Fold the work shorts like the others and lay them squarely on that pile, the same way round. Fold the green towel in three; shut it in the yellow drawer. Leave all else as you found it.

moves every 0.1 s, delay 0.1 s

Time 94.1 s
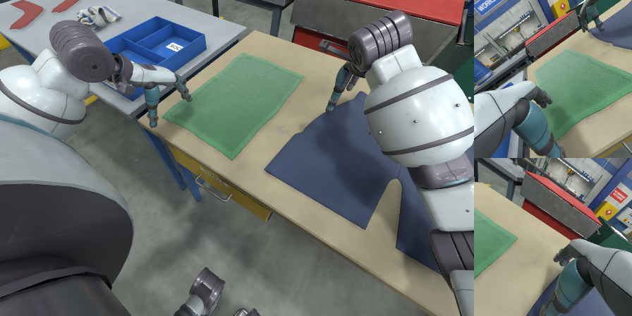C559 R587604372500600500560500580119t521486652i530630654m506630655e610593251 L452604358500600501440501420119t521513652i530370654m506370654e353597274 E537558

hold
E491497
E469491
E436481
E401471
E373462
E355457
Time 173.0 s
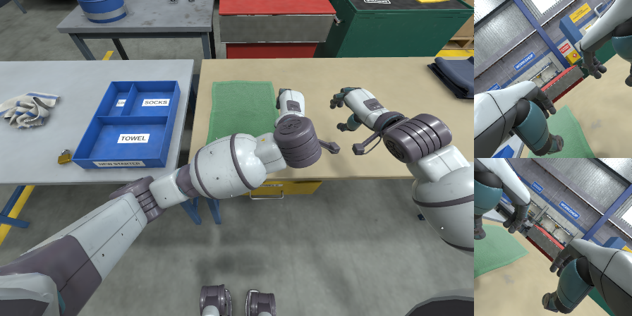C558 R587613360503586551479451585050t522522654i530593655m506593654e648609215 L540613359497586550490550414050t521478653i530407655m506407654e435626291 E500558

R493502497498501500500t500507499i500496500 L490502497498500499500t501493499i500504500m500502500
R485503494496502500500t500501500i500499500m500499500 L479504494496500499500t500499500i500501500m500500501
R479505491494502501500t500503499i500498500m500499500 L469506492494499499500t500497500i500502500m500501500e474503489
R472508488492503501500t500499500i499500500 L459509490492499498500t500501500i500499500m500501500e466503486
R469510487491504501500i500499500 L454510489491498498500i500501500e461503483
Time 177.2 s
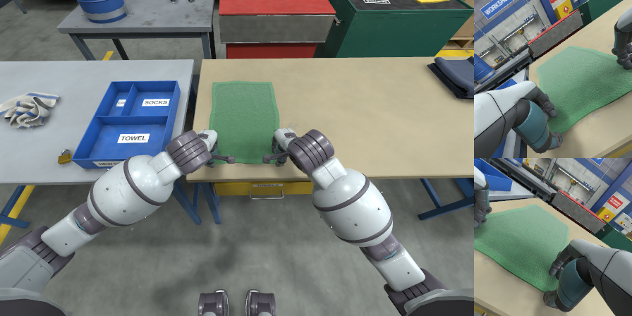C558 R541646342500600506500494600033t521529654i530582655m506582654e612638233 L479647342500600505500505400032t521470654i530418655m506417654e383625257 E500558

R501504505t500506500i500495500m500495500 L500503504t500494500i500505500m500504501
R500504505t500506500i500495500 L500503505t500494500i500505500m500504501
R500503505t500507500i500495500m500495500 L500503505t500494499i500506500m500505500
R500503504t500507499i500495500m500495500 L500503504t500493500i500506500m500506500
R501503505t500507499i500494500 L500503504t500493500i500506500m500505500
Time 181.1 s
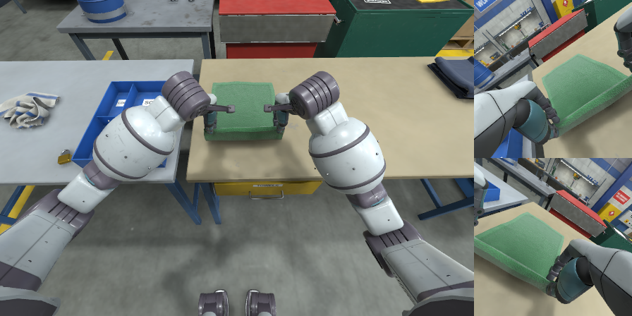C558 R541626364500600497500503600001t521543653i531565654m506564654e603631266 L479626363500600497501497400001t518456654i531434655m505436654e392616281 E500558

R500491524497500500500 L500491524497500500500
R500493524497500500500 L499494524496500500500
R500497525496500500500 L500497524496500500500
R500500525496500500500 L500499525496500500500
R500505524496500500500 L500504524496500500500
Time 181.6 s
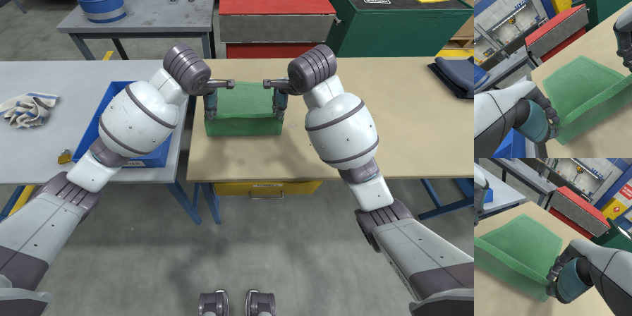C558 R541622376500600491500509600001t521543653i531565654m506564654e599626278 L479622375500600490500490400001t518456654i531434655m505436654e398613290 E500558

R500507524496500500500 L500507524496500500500
R500511523495500500500 L499511524495500500500
R500512524495500500500 L500512524495500500500
R500515523495500500500 L500514523495500500500
R500515523495500500500 L500516522495500500500
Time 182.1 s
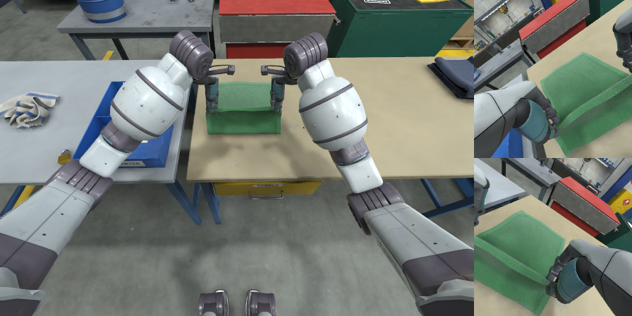C558 R540627387500598482500518598001t521543654i531565654m506564654e593622287 L479627387499598481500481402001t518456654i531435655m505436654e404610297 E500558

R500516521495500500500 L500516521495500499500
R500516520495500500500 L500517520495500499500
R500517519495500500500 L499516519495500500500e510493511
R500516518495500500500 L500516518495500500500
R500516515496500500500 L500515516496500500500
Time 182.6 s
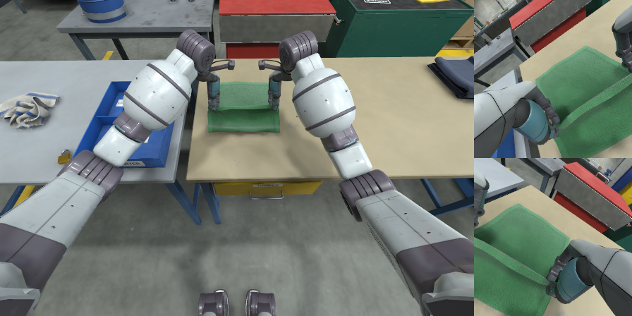C558 R541635397500596472500528596001t521543654i531565654m506563654e588618294 L479635397500596472500472404001t518457654i530435655m505436653e410607302 E500558

R500515513496500500500 L500516513496500500500
R501513510497500500500 L500513510497500500500
R501511509498500500500 L500512508497500500500
R500510506498500500500 L500510506
R500508505 L500507505499500500500m501505498
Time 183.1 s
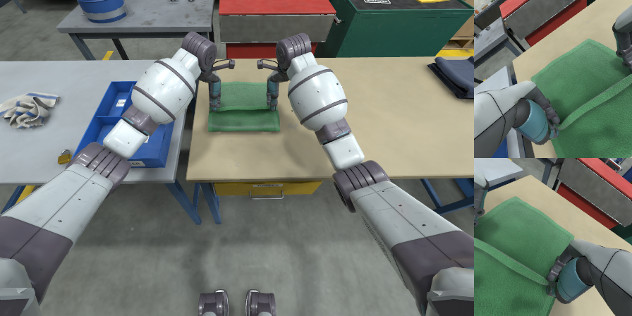C558 R541642403500594466500534594001t521543654i531565654m506563654e585615298 L479642402500594465500465406000t518457654i530435655m505436653e415606305 E500558

R500505503499500500500 L500505503
R500503502 L500503502499500500500
hold
hold
hold
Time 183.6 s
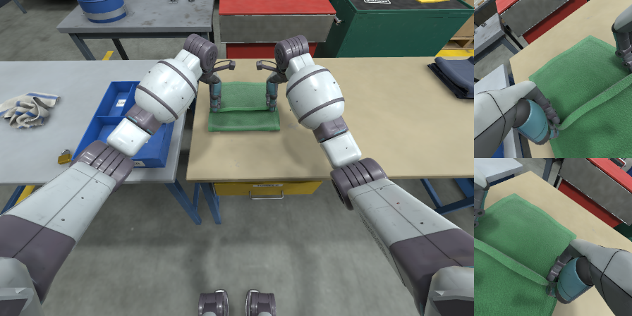C558 R540643404500593464500536593001t521543654i531564654m506563654e584615298 L479643404500593464500464407000t518457654i530435655m506436654e416606306 E500558

Rt502521493m500495498 L499500500501500500500
R501500500502500500500t501512496i499498499m500502500 L500500500502500500500t505487496i499504498m500497500
R501500500503500500500t500496499i499514501m500514501 L500500500503500500500t504504499i499487500m500485501
R500500500504500500500t500484500i499526502m500520501 L500500500504500500500t503516499i499481500m500481500
R500500500505500500500t500481500i500523500m500524500 L500500500505500500500t503519500i499480499m500477500
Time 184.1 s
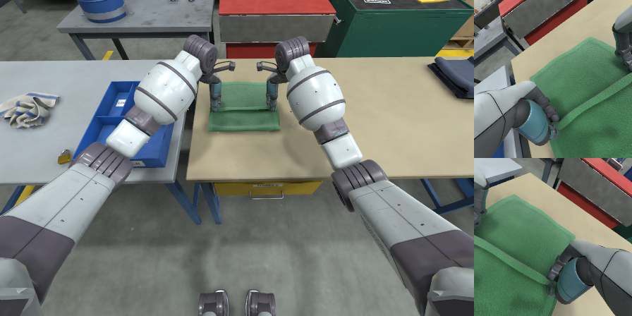C558 R541643404500595467500533595016t521540653i530576655m506575655e585616297 L479643404500595468500468405016t521460653i530424655m506424654e415607305 E500558

R499500500506500500500i500515499m500516500 L500500500506500500500t501516500i500484499m500485500
R500499500507500500500t500494500i500505499m500508500 L500500500507500500500t500506500i500492500
R500500501507500500500 L500500501507500500500
R500501501506500500500 L500500501506500500500
R500500501506500500500i500499500 L500500501506500500500
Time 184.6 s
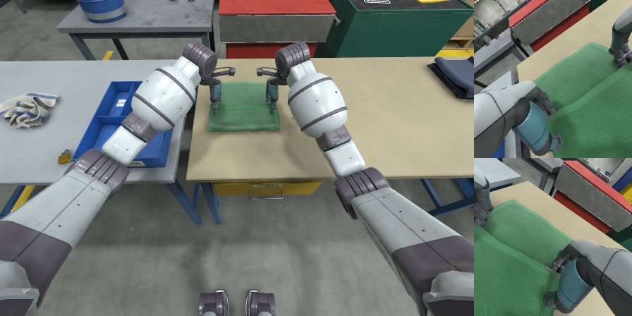C558 R541643405500598478500522598045t521525653i530591654m506590655e587619293 L479643405500598478500478402045t521475653i530409655m506409654e412609301 E500558

R500500501506500500500 L500500501506500500500
R501500500506500500500 L500501500506500500500
R500500500506500500500 L500500500506500500500
R500500500506500500500 L500500500506500500500
R499501500506500500500 L500500501506500500500
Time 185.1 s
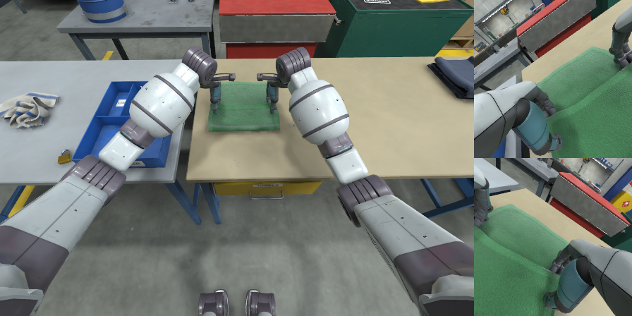C558 R541643406500599489500511599045t521525653i530590654m506590655e589622288 L479643405500599489500489401045t521475653i530409655m506409654e409612298 E500558

R500500501505500500500 L500500501505500500500
R500500501504500500500 L499501501504500500500
hold
R500501500501500500500 L500501500501500500500
hold
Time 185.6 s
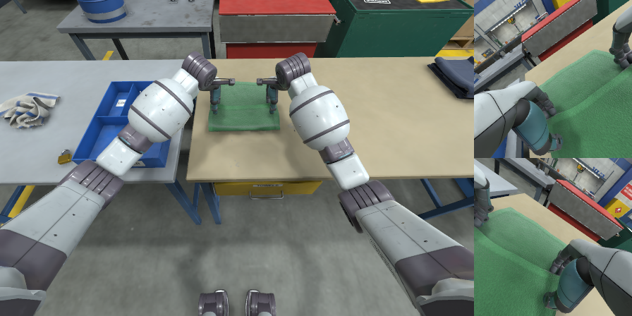C558 R541643406500600495500505600045t521525653i530590654m506590655e590624286 L479644406500600495500495400045t521475653i530409655m506409654e408613296 E500558

hold
R500499504 L500499504
R500498510 L500497510
R500495522501500500500 L500494521501500500500e507490513
R500493531 L500493531e511486518
R500492537501500500500 L500493538e515484521
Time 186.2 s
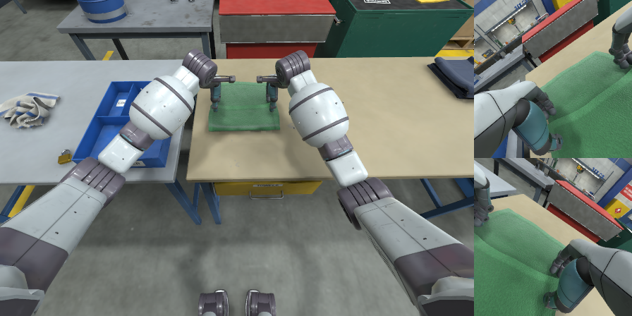C558 R541642412500600495500505600045t521525653i530590654m506590655e587620291 L479642412500600495500495400045t521475653i530409655m506409654e411610300 E500558

R499494539 L500495539501500500500e518484521
R500497540502500500500 L500496540e519484521
R499497541 L500497540502500500500e521483521
R500501540 L500501540e523483520
R499502540 L501503541e525481520
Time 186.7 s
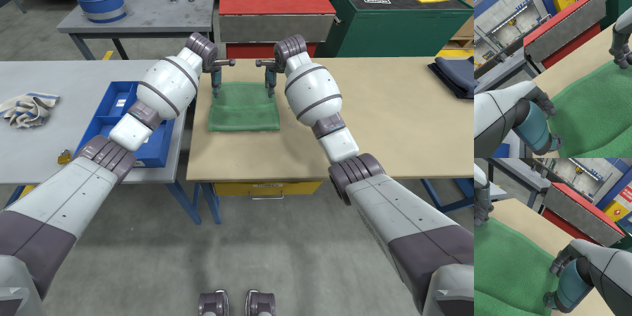C558 R541640432500600496500504600045t521525653i530590654m506590655e579609305 L479640431500600496500496400045t521475653i530409655m506409654e421601311 E500558

R499506538 L500505540e526480520
R499506536 L501506536e526480518
R500504527502500500500 L500504527e520484513
R500502517 L500502517502500500500e512490507
R500503506 L499502507
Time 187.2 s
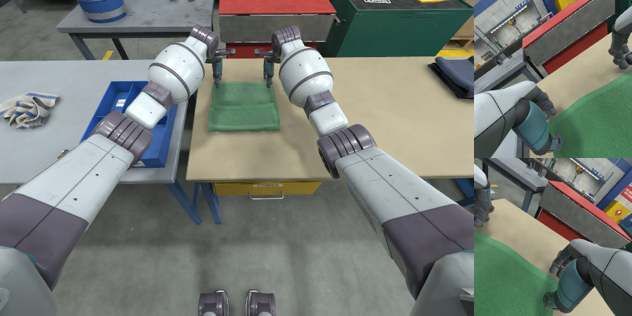C558 R541642449500600496500504600045t521525653i530590654m506590655e571598315 L479642448500600496500496400045t521475653i530409655m506409654e433591319 E500558

hold
hold
hold
hold
R500501501 L500501500
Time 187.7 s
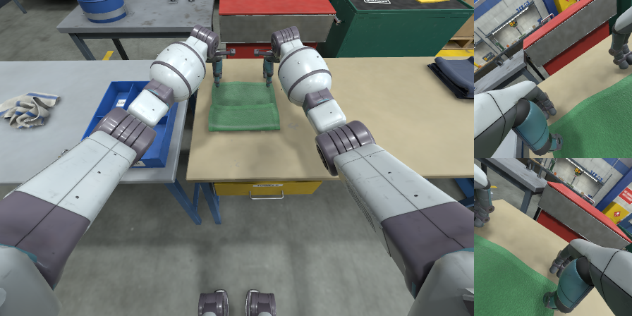C558 R541642450500600498500502600045t521525653i530590654m506590655e571598315 L479642450500600497500497400045t521475653i530409655m506409654e433592320 E500558

R500503500 L500503500
R500505500 L500506500
R500508499 L501508500
R500508500 L500509499
R500508500 L500508499
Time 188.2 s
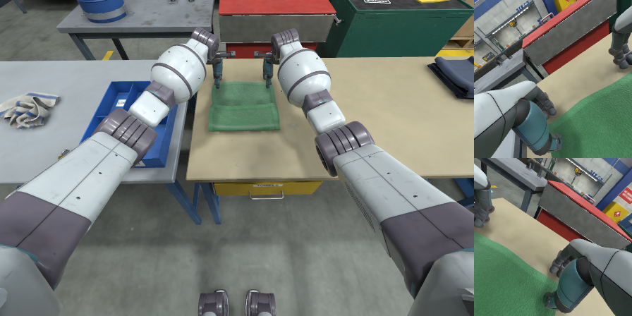C558 R541645450500600498500502600045t521525653i530590654m506590655e570599315 L479645450500600497500497400045t521475653i530409655m506409654e434592319 E500558

R500506500 L500506499
R500505499 L500504500
Rt500501500 L500503500
hold
hold
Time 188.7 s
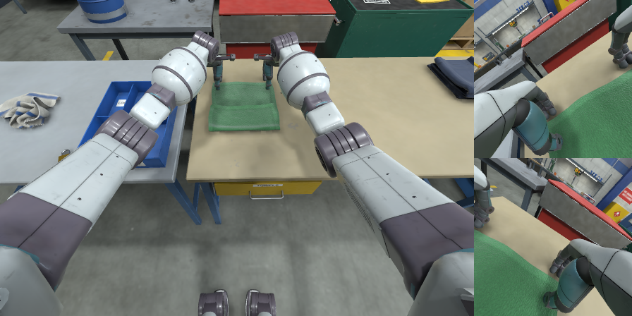C558 R541646450500600498500502600044t521526653i530591654m506590655e570599315 L479647450500600498500498400045t521475653i529409655m506409654e434593319 E500558

R500504499t500502500i500499500m500498500 L500503499t500498500i500503499m500501500
R500504498t500505500i500496500m500495500 L500503498t500495500i500506499m500504500
R500503497m500495500 L500502498i500506500
R500503497t501505500i500495500m500495500 L500502498t500496500m500504500
R500503497t501504500i500496500m500495500 L500502498t500496500i500503500m500504500
R500503497t500504500i500496500m500495500 L500502497t500496500i500505500m500504500
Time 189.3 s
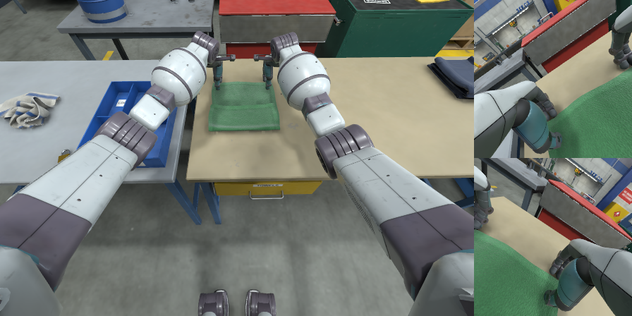C558 R540646449500600498500502600035t521531653i530587654m506585655e571600314 L479647449500600498500498400036t521470653i529414655m506414654e433594318 E500558

R501503497t500504500i500495500m500495500 L500502497t500496500i500505500m500504500
R501503497t500504500i500495500m500495500 L500502497t500496500i500505500m500504500
R501503497t501504500i500495500m500495500 L499502497t501496500i500505500m500504500
R500503497t500504500i500495500m500495500 Lt501496500i500505500m500504500
R501503497t500504500i500495500m500495500 L499502498t500496500i500505500m500504500
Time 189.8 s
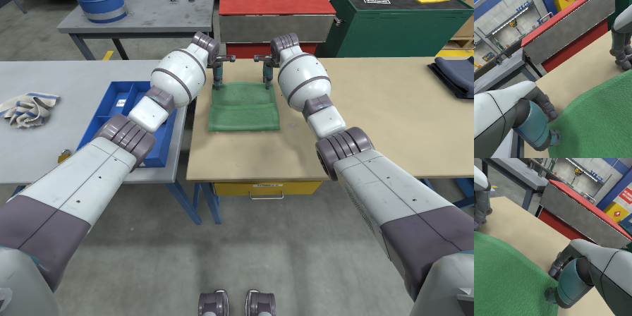C558 R540646448500600498500502600022t521536653i530581655m506577655e572602313 L479647447500600498500498400023t521464653i529421655m506420654e432595318 E500558

R501503498t500504500i500495500m500495500 L500502498t500496500i500505500m500504500
R501502498t501504500i500495500m500494500 L500502497t500496500i500506500m500504500
R501502497t500505500i500495500m500494500 L499502497t500496500i500506500m500504500
R501502497t500505500i500495500m500494500 L499502498t500496500i500506500m500504500
Rt500505500i500494500m500494500 L499502498t500496500i500507499m500504500
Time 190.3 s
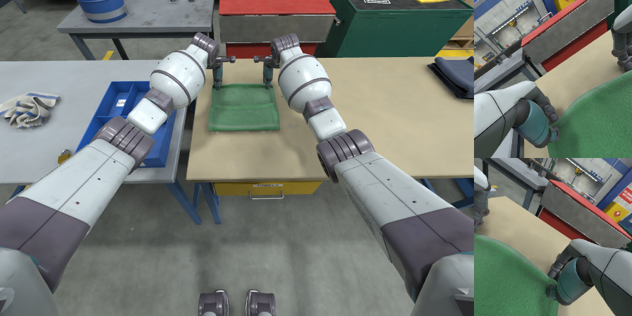C558 R540646446500600498500502600009t521542653i530574655m506569655e573603312 L479647446500600497500497400011t521459653i529429655m506426654e431596317 E500558

R500503498t500506500i500493500m500493499 Lt500496500i500507499m500505500
R500503499t500502499i500492499m500492498 Lt500495500i500507499m500505500
Ri500491499m500498498 Lt500495500m500505500
R501503500t501510498i500493498m500495498 Lt500494500i500506499m500505500
Rt501519495i500490496m500494497 Lt500499499i500502499m500505500
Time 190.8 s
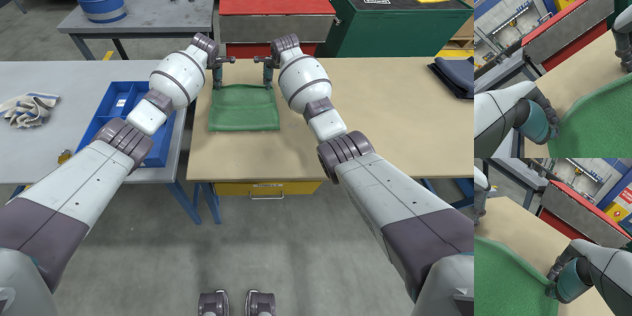C558 R540646446500600498500502600007t521539654i530568656m506565655e573603312 L479647445500600497500497400003t521456654i530434656m506432655e430596317 E500558

Rt502526493i499487494m500492497 Lm500506500
Rt502526492i499486494m501492496 Lt500495499i500504499m500501500
Lt501487497i500509497m500502498
Rt501523492m501492496 L500502500t502480495i500513496m501503497
Lt502476492i499516494m501506496
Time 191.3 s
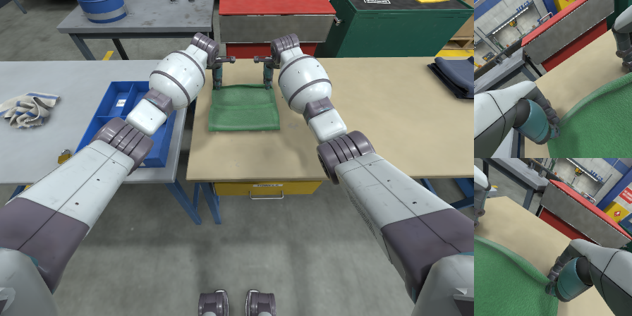C558 R540646446500600498500502600000t522544654i529565654m506562654e573603312 L479647445500600497500497400000t522456654i530435656m506435655e430596317 E500558

hold
Lt502477492
hold
L499502500
R501502500 L499501500
R501500499 L499499499
R501497498 L499496498
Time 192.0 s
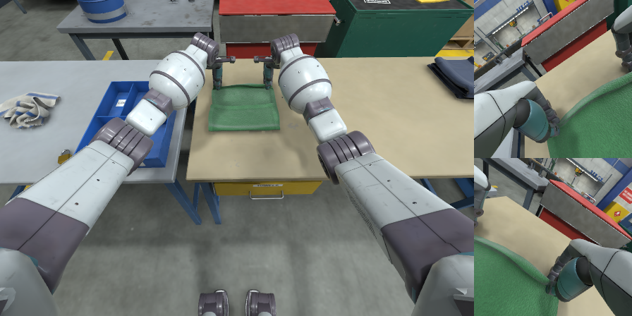C558 R540646445500600498500502600000t522544654i529565654m506562654e573603311 L479646445500600497500497400000t521454654i530435656m506436654e430597316 E500558

R501493496 L499492497
R500489495 L500489495
R500487493501500500500 L500486493501500500500
R500485492 L500484492
R500484490501500500500e512504494 L499483490502499500500
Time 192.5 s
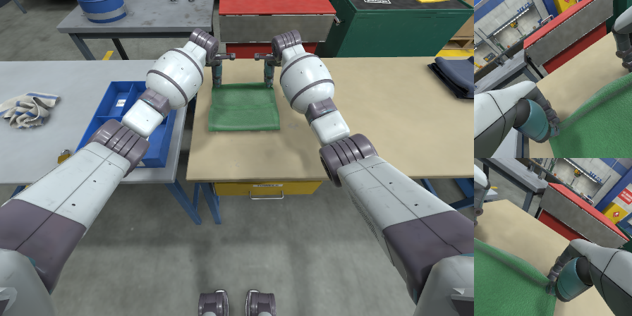C558 R540641443500600499500501600000t522544654i529565654m506562654e575605309 L479640442500600498500498400000t521454654i530435656m506436654e427597315 E500558

R501481488502500500500 L500481488502500500500
R501482484503500500500 L500483484502500500500
R500482482503500500500 L500480483503500500500e482504491
R501481481503500500500 L500482480504500500500e481505490
R501483480503500500500 L500483479504500500500
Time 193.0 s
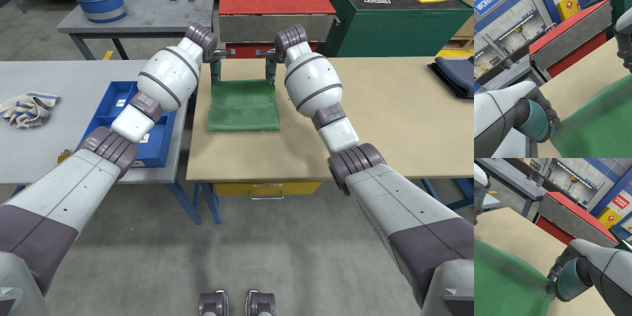C558 R541631435500600504500496600000t522544654i529565654m506562654e582609304 L479631435500600504500504400000t521454654i530435656m506436654e418600311 E500558

R501484478504500500500 L500486478503500500500
R501486477504500500500 L500486478503500500500
R500487477504500500500 L500487477503500500500
R500489476503500500500 L500488476504500500500
R501491475503500500500 L499492475504500500500
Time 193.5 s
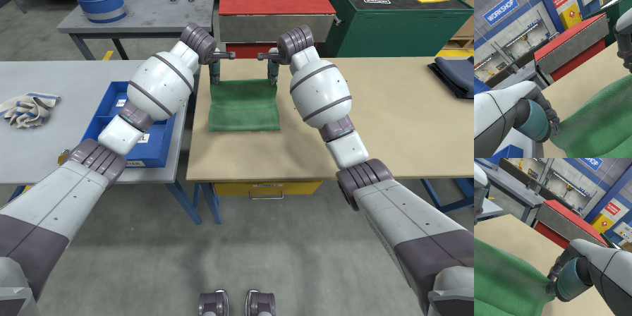C558 R541624424500599512500488599000t522545654i529565654m506562654e588616296 L479624423500599511500511401000t521454654i530435656m506436654e410605304 E500558

R501494475504500500500 L500494475504500500500
R501498475504500500500 L500498475504500500500
R501502475504500500500 L501501475504500500500e485510484
R501505475504500500500 L500506474504500500500e485511482
R500508475505499500500 L500508475505500500500e486512480
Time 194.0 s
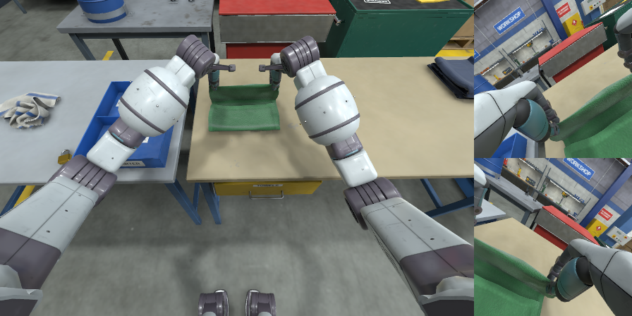C558 R541623411500598519500481598000t522545654i529565654m506562654e594623285 L479623411500598519500519402000t521454654i530435656m506436654e403611295 E500558

R501510475506500500500 L500511475505500500500
R501514475506500500500 L500513476505500501500
R500515476505500500500 L500515476506500501500
R501516477505500500500 L500517477506500500500
R501516478506500500500 L500518478506500500500
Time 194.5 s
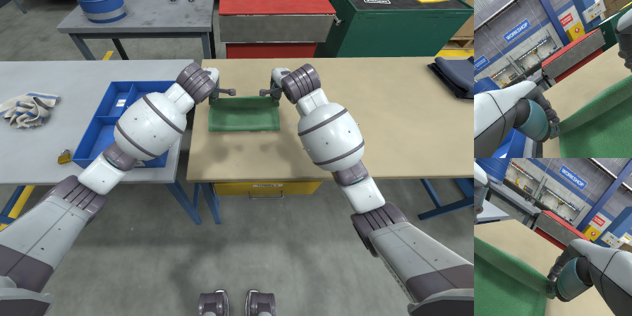C558 R541629399500596529500471596000t522545654i529566654m506562654e599631270 L480629399500596530500530404000t521454654i530435656m506436654e397618283 E500558

R501517479506500500500 L500517480506500500500
R500516482506500500500 L501516482506500500500e491510479
R500516484505500500500e507508473 L500516483505500500500
R500515485504500500500e507507476 L499515486504500500500
R501512487504500500500 L500513488504500500500
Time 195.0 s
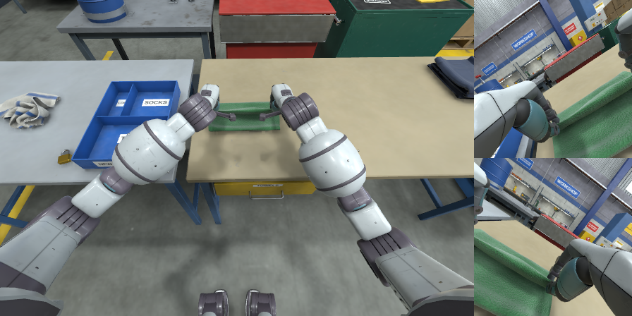C558 R541636391500592538500462592000t522545654i529566654m506562654e602636255 L480637390500592538500538408000t521454654i530434656m506436654e393623273 E500558

R500512489503500500500 L500512489
R501509493503500500500 L500508492503499501500
R500506495 L499506495
R500505497501500500500 L500505497501500500500
R500502498
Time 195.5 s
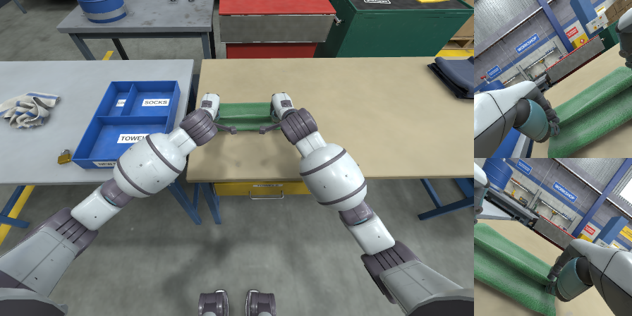C558 R541640387500591542500458591000t522545654i529566654m506562654e602639249 L480640387500591542500542409000t521454654i530434656m506436654e392626267 E500558

hold
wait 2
Rt501518494i500491496m501497498 Lt502482494i500513495m500503498
R500500500499500500500t500503497i500504499m500510500 L499500499499500500500t501497497i500495500m500491500
R500499499497500500500t499487499i501520501m500521501 L499500499497500500500t500514499i500482500m500479501
R500499499495500500500t499480500i500518500m500526501 L500499498496500500500t500521500i499478500m500481500
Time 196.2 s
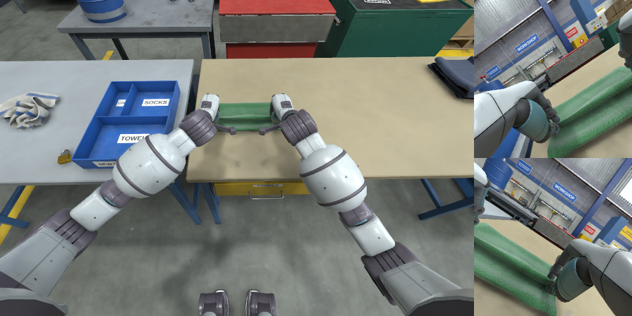C558 R541641387500591541500459591007t522544652i530572654m506571654e603638249 L480641386500591541500541409006t522454652i530429656m506427654e392626268 E500558

R500499499495500500500t499479501i500521500m500519500 L501499498495500500500t500522500i499480499m500484500
R500500498494500500500t500489501i500510500 L501500498494500500500t500512501i500489499m500491500
R500500498494500500500i500505500 L500499499494500500500t500504500
R500499498494500500500m500501500 L500499498494500500500
R499500498494500500500 L500500498494500500500t500499500
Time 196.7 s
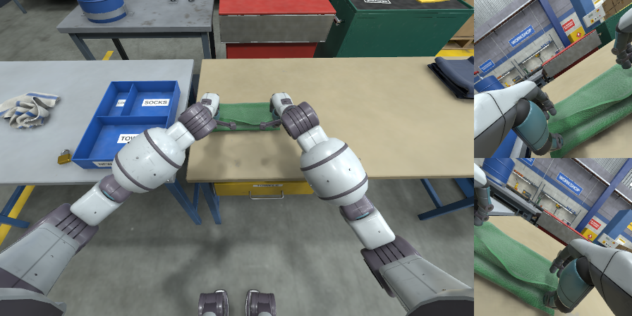C558 R541641385500595532500468595045t521525654i530591655m506590654e603637253 L480641385500595532500532405045t522475653i530409655m506410655e393624271 E500558

R499499498494500500500 L500500498494500500500
R500499499494500500500 L500499499494500500500
R500499499494500500500 L501499499494500500500
R500500499494500500500 L501499499494500500500
R500500498494500500500 L500499498494500500500
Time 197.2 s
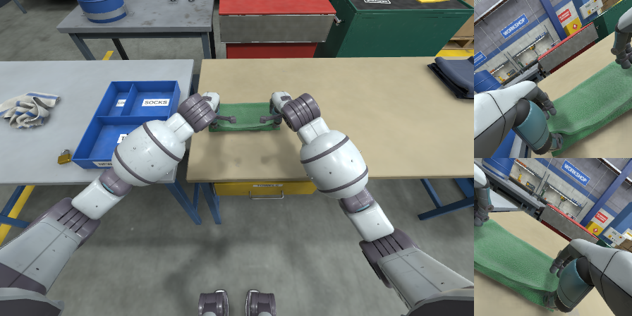C558 R541641384500598522500478598045t521525654i530591655m506590654e602635258 L480641384500598522501522402044t522474653i530409655m506410655e394623274 E500558

R500499499494500500500 L500499498494500500500e500494508
R500499499495500500500 L500499498495500500500
R500500499496500500500 L500499499496500500500
L500501499
R500499500499500500500 L500500500499500500500
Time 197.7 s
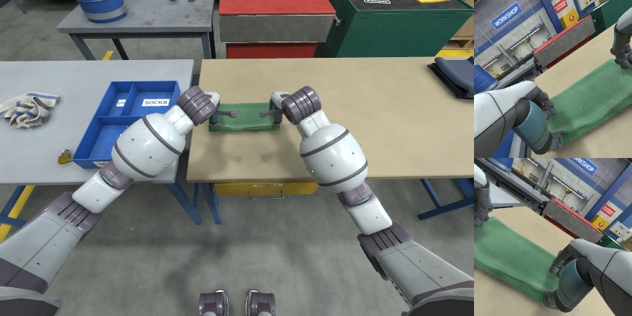C558 R541641383500599514500486599045t521525654i530591655m506590654e602634261 L480641383500599514501514401044t522474653i530409655m506410655e395621277 E500558

hold
hold
hold
R500500496 L500500497
R501500492 L500499492
R501499485 L500499485
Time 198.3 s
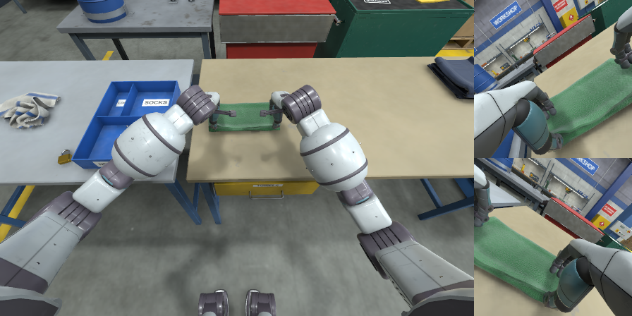C558 R541641382500599514500486599045t521525654i530591655m506590654e602634260 L480641382500599514501514401044t522474653i530409655m506410655e394621276 E500558

R500498480 L500497480
R499495477e509502486 L500495477
R500492477501500500500 L500491477501500500500
R501488478502500500500 L500488479502500500500
R500485480503500500500 L500486480503500500500
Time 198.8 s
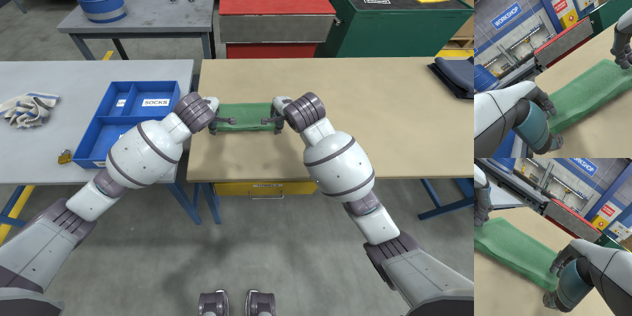C558 R541638372500599515500485599045t521525654i530591655m506590654e606636253 L480638372500599515500515401044t522474653i530409655m506410655e391623271 E500558

R500481485503500500500 L500482484503500500500
R500481488503500500500 L500482488503500500500e493496500
R500484493 L499485493502500501500e495495503
R500490496501500500500 L500490496
R500495499 L500494498500500500500
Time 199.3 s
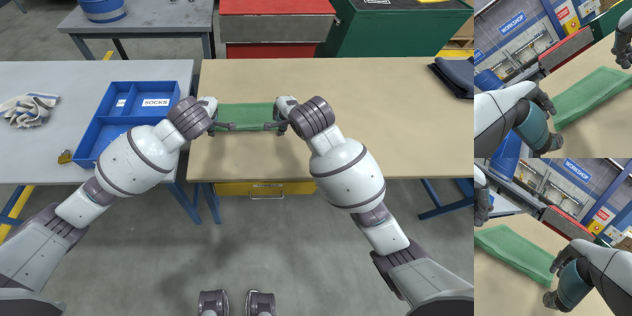C558 R541630366500598520500480598045t521525654i530591655m506590654e607635251 L480630365500598520500520402044t522474653i530409655m506410655e388622270 E500558

hold
hold
hold
R500500500 B497500500
B487500501
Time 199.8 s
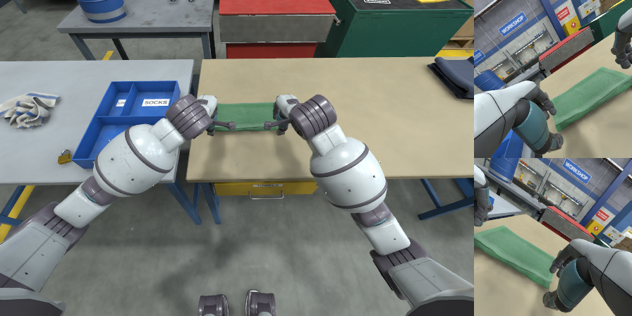C558 R541629366500598521500479598045t521525654i530591655m506590654e608635251 L480629365500598520501520402044t522474653i530409655m506410655e388621270 E500558

B473500501
B459499502
B447499502
B438499503
B434499503
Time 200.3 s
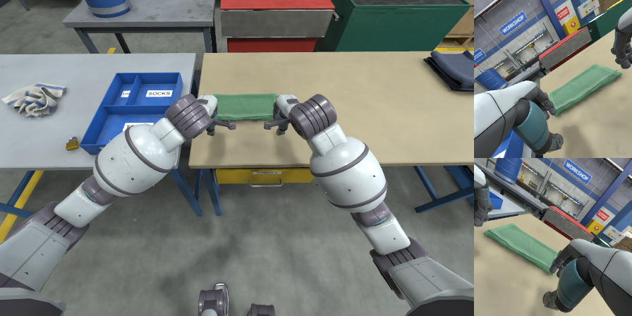C558 R541629366500598520500480598045t521525654i530591655m506590654e607635251 L480629365500598520501520402044t522474653i530409655m506410655e388622270 E500558

B434499504
B437499504
B444500503
B454500502
B466500501
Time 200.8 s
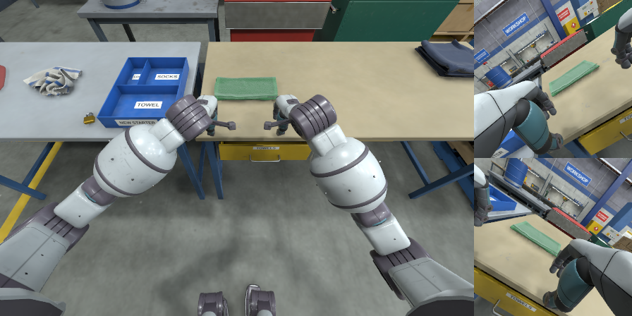C558 R541628366500598521500479598045t521525654i530591655m506590654e608636252 L480628366500598521501521402044t522474653i530409655m506410655e388622271 E500558

B480499501
hold
hold
hold
L500501501
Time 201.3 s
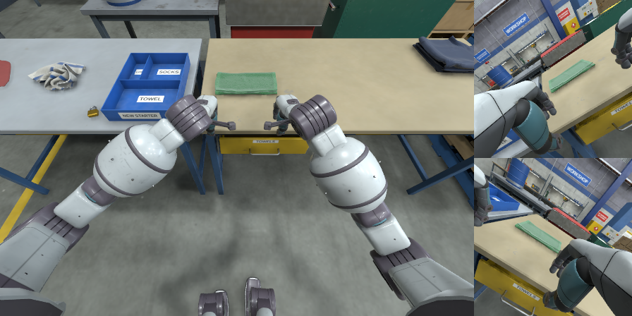C558 R541629365500598520500480598045t521525654i530591655m506590654e607635250 L480629365500598520501520402044t522474653i530409655m506410655e388621269 E500558

hold
hold
hold
hold
hold
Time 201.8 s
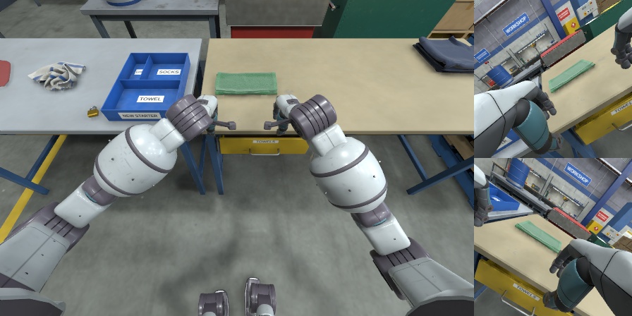C558 R541629366500598521500479598045t521525654i530591655m506590654e607635251 L480629365500598520501520402044t522474653i530409655m506410655e388622270 E500558

hold
R500503498501500500500t500503499i500499500m500499500
R499508496502500500500t500507499i500495500m500496500
R499517493503500500500m500495500
R498525491505500500500t500504500i500495500m500495500
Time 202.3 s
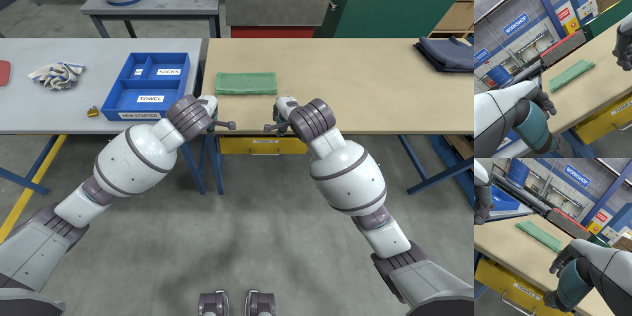C558 R541632364500597523500477597036t521530653i530587655m506587654e608636247 L480629365500598520501520402044t522474653i530409655m506410655e388622270 E500558

R498532489507500500500t500503500i500495500m500495500
R497537487509500500500i500495500m500495500
R497539488509500500500t500503500
R497540490509500500500t500501500i500499500m500499500e498507460
R497540494509500500500t500507499i500495499m500498500e495506465
